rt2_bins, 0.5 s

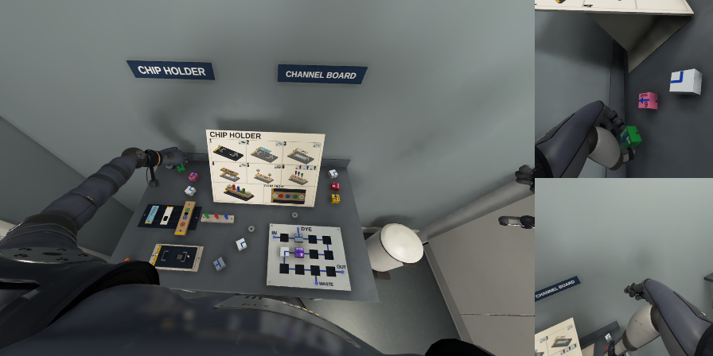R 378 -392 411, 51 72 -47, 86 -47 22, 96, tips 15 -12 123, 21 106 124, 4 106 125, -13 107 122, -28 104 102. L 563 518 45, 34 30 -89, -66 75 0, 14, tips 15 -25 124, 15 -65 125, 6 -43 73, -10 -41 65, -22 -39 59. Base. Head 12 54. Camera 122 15 697, 57 12 -81, 21 -98 0

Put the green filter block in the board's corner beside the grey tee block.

0 128 128 128 128 128 128 0 128 128 128 128 128 128 128 128 128 128 128 128 128 128 128 81 86 156 127 133 69 255 128 124 127 129 132 126 128 128 125 128 128 125 128 127 126 128 128 128 128 128
